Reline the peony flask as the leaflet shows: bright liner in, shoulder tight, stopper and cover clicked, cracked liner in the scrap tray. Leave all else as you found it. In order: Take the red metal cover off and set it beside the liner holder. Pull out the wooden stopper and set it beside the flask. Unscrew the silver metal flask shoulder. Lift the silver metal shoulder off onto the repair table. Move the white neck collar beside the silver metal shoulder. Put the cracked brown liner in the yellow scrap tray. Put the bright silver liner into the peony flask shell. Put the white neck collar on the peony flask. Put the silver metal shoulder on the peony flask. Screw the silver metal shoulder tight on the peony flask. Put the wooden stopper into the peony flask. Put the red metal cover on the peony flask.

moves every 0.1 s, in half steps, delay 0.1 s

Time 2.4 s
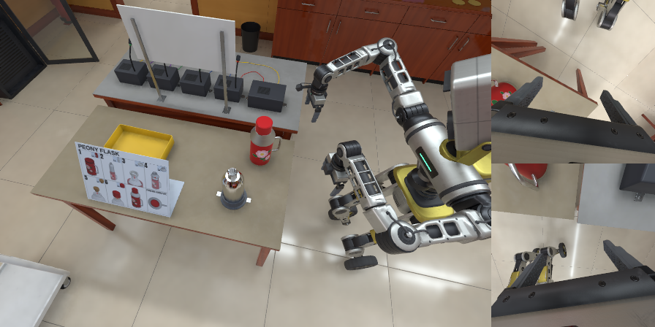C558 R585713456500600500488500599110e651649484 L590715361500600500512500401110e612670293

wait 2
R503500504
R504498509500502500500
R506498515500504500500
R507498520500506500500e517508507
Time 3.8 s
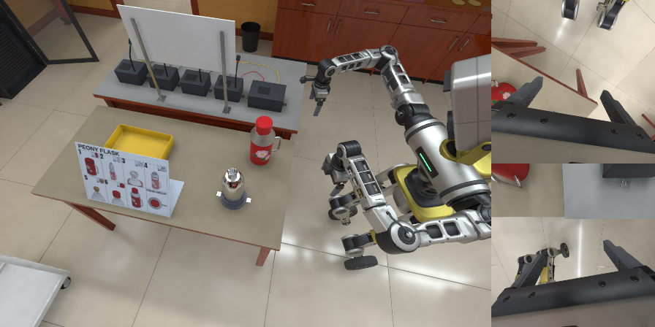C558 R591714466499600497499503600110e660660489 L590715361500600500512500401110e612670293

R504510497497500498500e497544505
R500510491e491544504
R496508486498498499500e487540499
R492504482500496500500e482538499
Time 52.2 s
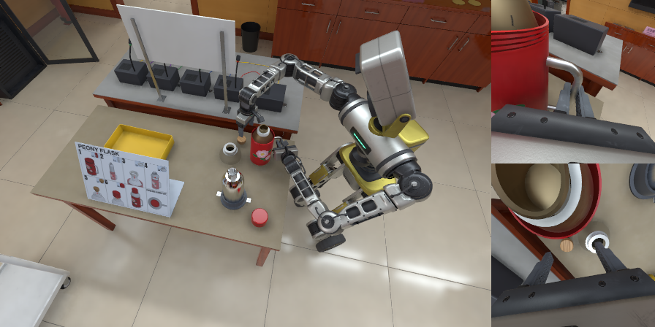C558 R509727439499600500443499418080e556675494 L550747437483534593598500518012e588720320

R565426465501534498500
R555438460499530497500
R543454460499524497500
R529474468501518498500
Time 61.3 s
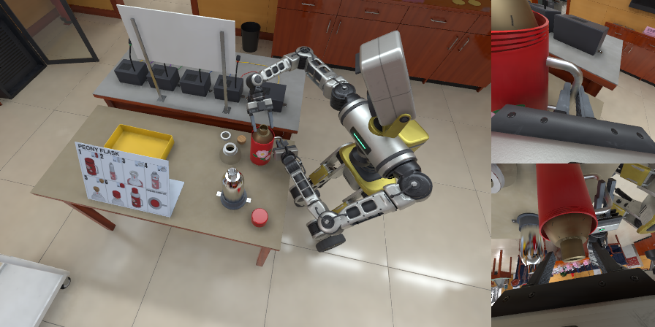C558 R528713426522567429596500529070e574675507 L550747437483534593598500518012e588720320

R501502498499500502460
R500500500499500502460
hold
hold
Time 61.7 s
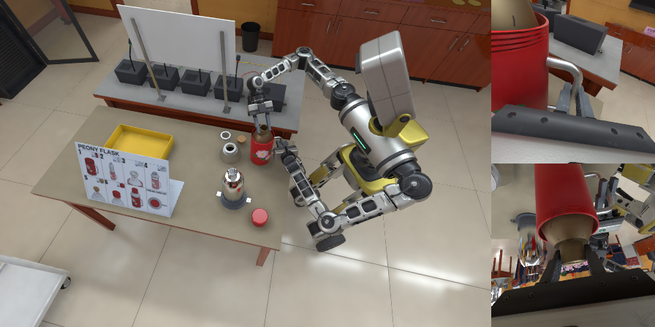C558 R528715425522567429596500529041e574675507 L550747437483534593598500518012e588720320

R500500500
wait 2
R500488500
R500472500
R500442500500500500500
R500416500
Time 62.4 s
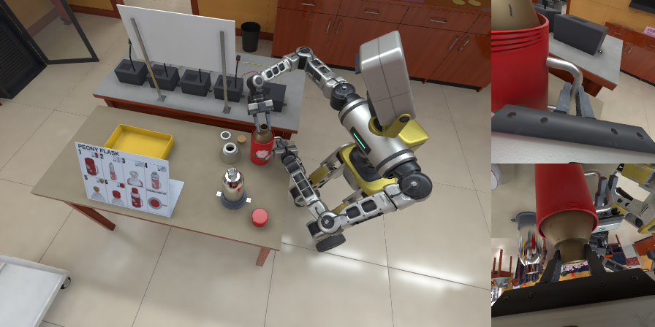C558 R528712425521567429596500529041e574674507 L550747437483534593598500518012e588720320

R498398499
R498390499
R498386499
R501388498e474480485 Le500502500
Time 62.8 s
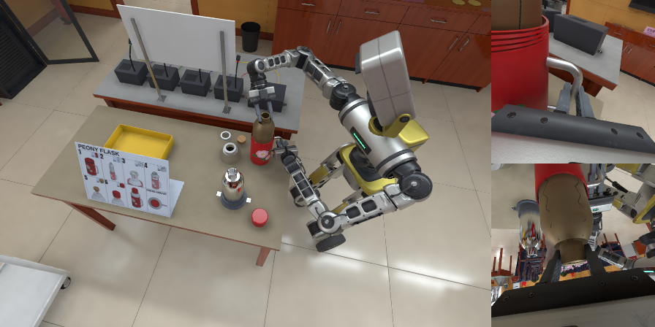C558 R528692425522568430596499529041e572673505 L550747437483534593598500518012e588720320

R501398498
R500410500
R500434500
R498460499
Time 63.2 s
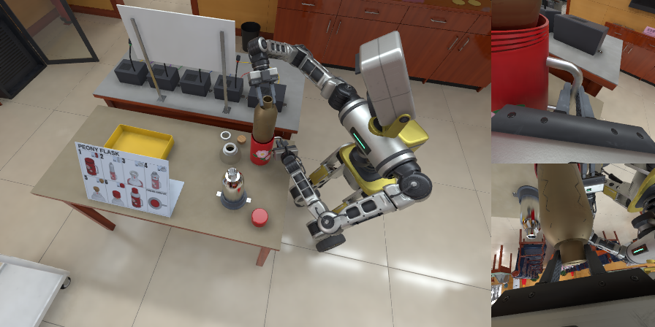C558 R528670425522567429596499529041e566669502 L550747437483534593598500518012e588721320

R498482499
hold
R500498500
hold
